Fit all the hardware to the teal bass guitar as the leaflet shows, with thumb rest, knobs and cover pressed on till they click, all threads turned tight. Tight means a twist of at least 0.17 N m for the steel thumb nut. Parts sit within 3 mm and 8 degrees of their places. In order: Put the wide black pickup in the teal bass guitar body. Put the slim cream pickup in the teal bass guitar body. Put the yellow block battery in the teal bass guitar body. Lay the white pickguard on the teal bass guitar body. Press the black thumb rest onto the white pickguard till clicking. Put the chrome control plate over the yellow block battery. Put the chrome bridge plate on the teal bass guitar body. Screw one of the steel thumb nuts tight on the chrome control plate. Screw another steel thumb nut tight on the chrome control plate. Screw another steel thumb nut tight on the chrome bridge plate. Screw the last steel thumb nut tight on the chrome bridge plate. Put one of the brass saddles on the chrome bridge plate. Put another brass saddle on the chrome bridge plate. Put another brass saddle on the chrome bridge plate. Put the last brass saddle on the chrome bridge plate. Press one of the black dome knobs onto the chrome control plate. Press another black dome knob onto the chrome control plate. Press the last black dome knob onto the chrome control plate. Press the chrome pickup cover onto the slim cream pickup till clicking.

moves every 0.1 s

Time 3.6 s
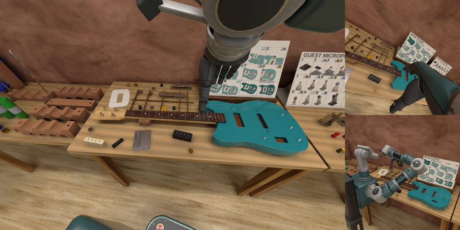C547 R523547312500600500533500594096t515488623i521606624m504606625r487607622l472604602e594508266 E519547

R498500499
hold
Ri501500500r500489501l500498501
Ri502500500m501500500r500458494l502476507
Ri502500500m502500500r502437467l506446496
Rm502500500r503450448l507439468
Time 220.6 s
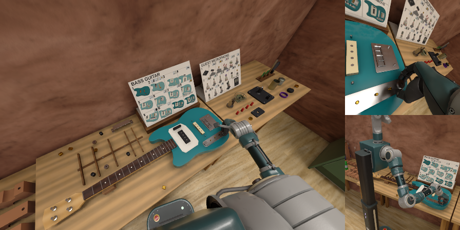C553 R582672350501600499514501599026t515526624i524567625m506568625r490540565l479539558e597615245 E483553

R500499500501458501500
R501499500501462501500
R502498501501466500500m501500500
R503498501500468500500e512474525
R502498501500468500500
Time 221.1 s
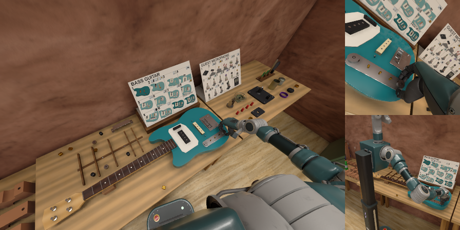C553 R581673349501600499446501584026t515526624i524568625m506567625r490540565l479539559e614591258 E483553

R500499500500464500500r500500501
R499499499500459501500
R498499499500455501500l500500501
R498499500501448500500
R499500500501443500500
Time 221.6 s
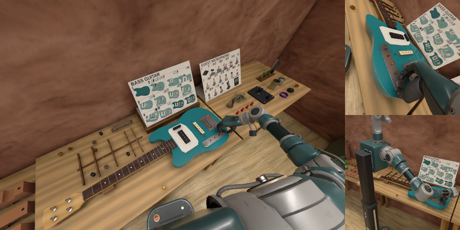C553 R582672349501600500402501522026t515526624i524568625m507567625r490540566l479539559e607598271 E483553

R499500499500441500500
R499499498500443499500t500504500i500497500m500497500
R500499498500451499500t500505500i500496500m500496500
R500499498500467499500t500505500m500495500
R500499498499498499500t500504500i500501500m500495500
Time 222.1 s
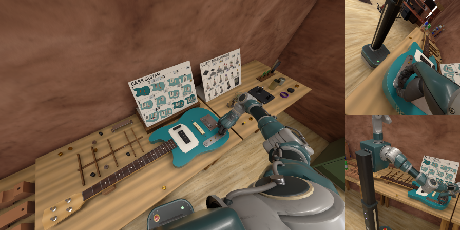C553 R583672349499600500422500437020t515530624i524566625m507563625r490540566l479539560e593599292 E483553

R501500498499528499500t500501500i500499500m499500500
R501500497500547499500t501507498i500496499m499498499r500500499l500500499
R500500497500556499500t502512496i499493498m499495497r500500497l501500497e531498454
R500499498500560500500t503516495i499493498m500492497
R500499499500558500500r500500497l501500497
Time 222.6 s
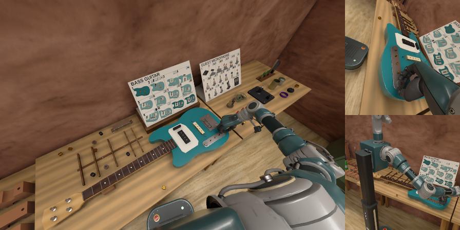C553 R582672349501600499401501511016t513532624i524564625m506562625r490540563l479539557e605598274 E483553

R499499499501552500500t504516495i499493498m500492497r500500497l500500498
R500499499501548500500l500500498
R500498499501543500500r500500497l500500498
R499498499501538500500e510487484
R497498499501534500500r500500497l500501498e498510479
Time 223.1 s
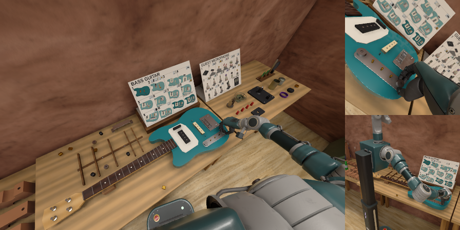C553 R582673349500600499442501581016t514532624i524564625m506562625r491540559l479539554e614591259 E483553

R496499499501534500500t502510497i499495499m500495498l500501498e484533472
R497499499500537500500t503513496i499495499r499501498e473546470
R498498500500540500500t504515496i499494499m500494498l500501499
R498499500500544500500t505517495i499493498m500493497l500501499
R498499500500551500500r500502499
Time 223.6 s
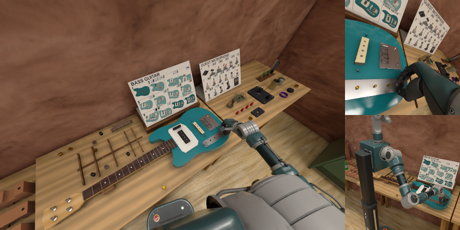C553 R582672350500600500509500600016t514531624i524563625m506561625r490541557l478541552e599613245 E483553

R498499501499556500500l500501499
R498499501499558499500
R498499501499559499500e436530532
R499499502500559499500
R499499502499559499500
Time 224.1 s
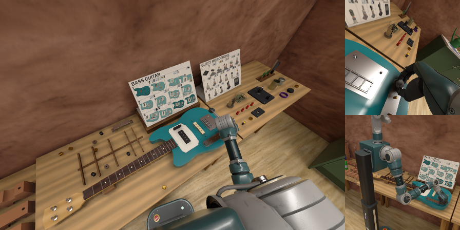C553 R584672349500600500591500541016t513531624i524562625m507561625r490542556l478542551e566633256 E483553

R499500502499559499500e454500554
R500500502499556499500t504512497i499497499m500496498e468491554
R500499501499549499500t502503500i500499500m500499500
R500499501499533500500t502499500i500501500m500501500
R500500500499501500500t503499500i500502500
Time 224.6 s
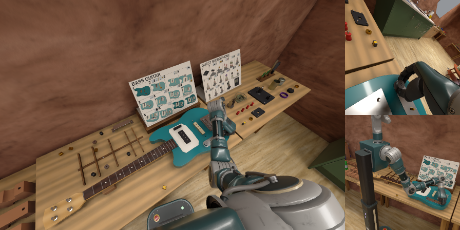C553 R584672349500600500588500453018t509529624i524562625m507562625r490542556l478542551e549630278 E483553

R499500500500472500500t504499500i500503500m500501499
R499500498500454500500t503499500i500504500m500502500e531509459
R498500498500445500500t502499500i500502500m500503500
R498500498500441501500
R498500498500440501500t500500499e554490454
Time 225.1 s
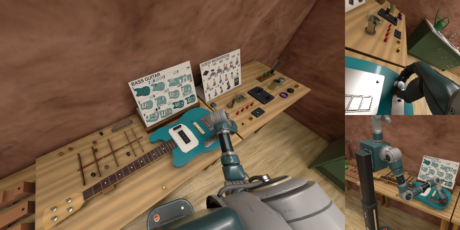C553 R584672350500600500595500530026t514525625i524566625m507566625r490542556l478542551e564633258 E483553

R498500498500440500500t499501499
R497500499501440500500
R497499499501441501500e568458481
R498499498500443501500
R499499499500450501500r500500501l500500501
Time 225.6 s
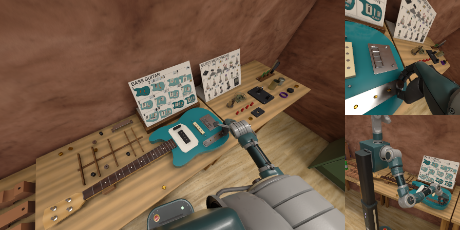C553 R582672350501600499518500598025t513526624i524566625m507566625r490542556l478542551e597615246 E483553

R498499499501456501500t501500500m500501500r500500503l500498504
R498499499501460501500i500501500r500499503l500499503
R500498499500464501500i500501501r500498507l501498505e527453530
R502498500500468500500l500500503
R501499500501469500500r500500504l500500503
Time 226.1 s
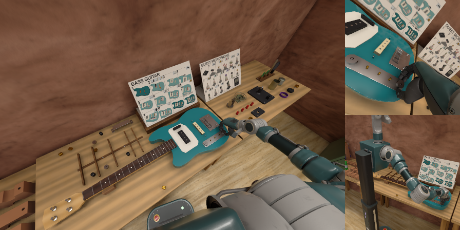C553 R581673349501600499449501586026t514526624i524567626m507567625r490540563l478540556e614591257 E483553

R500499499500466500500r500500502l500500502
R499499499500460501500r500500502
R498499499500456501500
R498500498500450500500i500496499
R499500497500444499500i500494498l501499501
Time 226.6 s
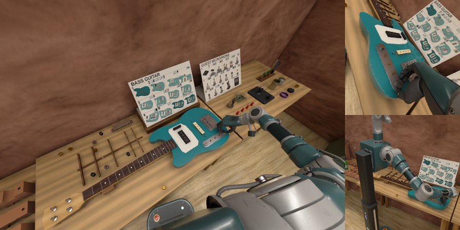C553 R582672350500600501404500528029t514526624i523574627m507567625r490540566l478540558e607597270 E483553

R500501495499441499500i501491498
R501501492499440499500t501501500i502494498m500499500
R503500488498446498500t501506500i504497499m500496500
R506500485497456497500t501508501i505500500
R509499484497472497500t500503500m500496500
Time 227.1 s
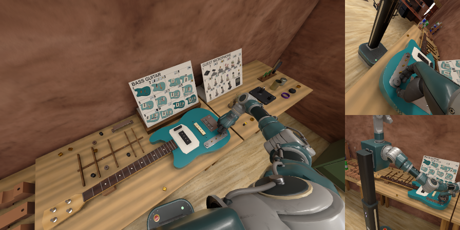C553 R583672348500600500421500439022t515530624i523571625m506564625r490540566l479539559e595598289 E483553

Rt500503500m500496500
Rt501504498i500497499m500497499
Rt502512496i499493498m500494497r500500497l500500498
R500501499500501499500t502518494i499490498m500491496
R500501498500514499500t502520493i499491498m499489495r500500497l501500497
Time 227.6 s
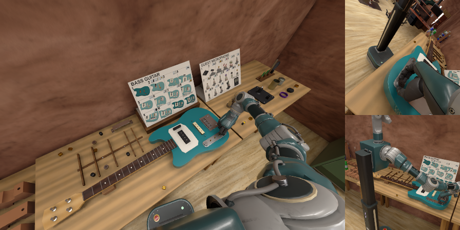C553 R583672349499600500427499431018t516533623i523566624m506564625r490540564l479539558e592598294 E483553

R499501498500530499500t501517494i499495499r500500497
R499501497500545499500t501519494i499495499m499488496r500500497l501501498
R499501498500554500500m500489496r500500497l500500498e529500457
R499501498500559500500t501519493r500500497l500500498
R499500499501560500500l500500498
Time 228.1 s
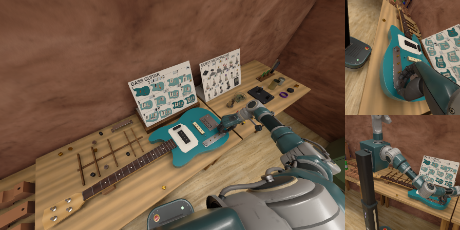C553 R582673349501600499400501505016t516533624i523566624m506563625r490540560l479539554e604598276 E483553

R499500499501555500500r500501497l500501498
R499500500501548500500
R499500500501544500500
R499500501501539500500i499494498r499501499l500501499
R498500501501535501500e503500483
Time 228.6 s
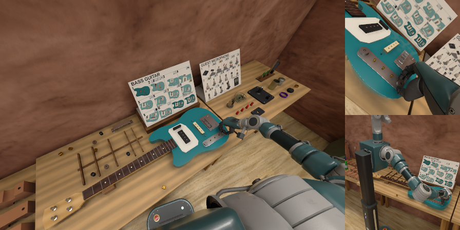C553 R582673349501600499439501579016t516533624i523566624m506563625r490541557l479541552e614590260 E483553

R497500501501533501500t500518494r499501499l500501499e489526475
R497500501500535500500e478543470
R498500501500538500500
R498500501501540500500
R499500501500546499500t501520493i500496500r500501499
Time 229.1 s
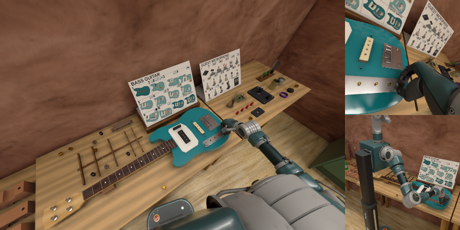C553 R582672350500600499492501600016t515532624i523565624m506562625r490542556l478542551e603610247 E483553

R499500502500554499500
R500500502500558499500
R500500502500559499500
R501501501499560499500t505520493i499497499e437525536
R501500501499560499500
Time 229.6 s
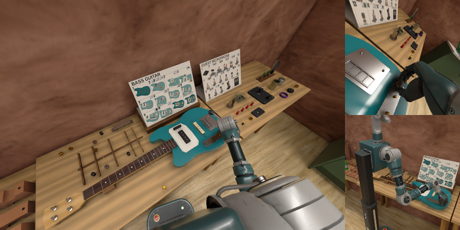C553 R583672350499600500586501551015t509533623i524564624m506561624r490543556l478542551e569632254 E483553

R500500502500560498500t511520493i499496498m500492496
R500500503500559498500m500494497e458496554
R500499503500553499500t513519494e473489551
R501499504500545499500t514516495i499493498m499496499
R501499504500529499500t516515495
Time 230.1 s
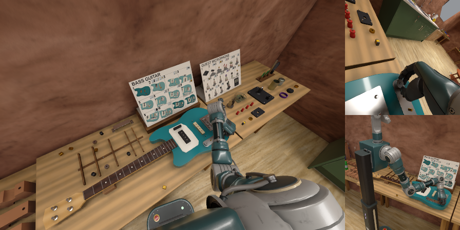C553 R584673349499600499590500456008t506538621i524565624m506557623r490543556l478542551e550631278 E483553

R501498504500513499500t518514496i498492498
Rt511513496i499495499
hold
hold
Rt511508498i499495499m501501500r500500501l500500501
Rt510497501i500499500m501507502r500497503l501498503
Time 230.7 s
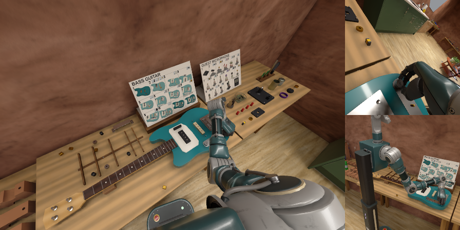C553 R584673349500600498584499446006t505540621i523566624m505555622r490543556l478542551e548630281 E483553

Rt510487503i500502501m501512503r500498506l501497505
Rt510485503i501503501m500512503r500499508l500499504
Rt511487503m500509502l500500503
R501500500t508492501r500500504
Rt501498500l501500502
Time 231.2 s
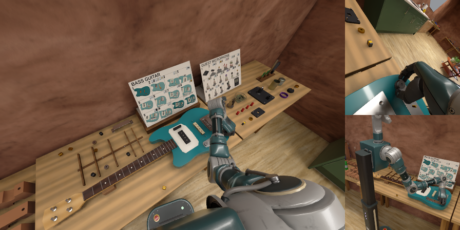C553 R584673349500600499584500446030t517523625i524569625m506567625r490540565l478540557e548629281 E483553

Rt498501500m501504501
R500500498501492500500r500500501l500500502
R499500499501481500500m500504501
R500500499501469500500t500501500l500500501
R500500499501462500500i500499500m500502501e526509465
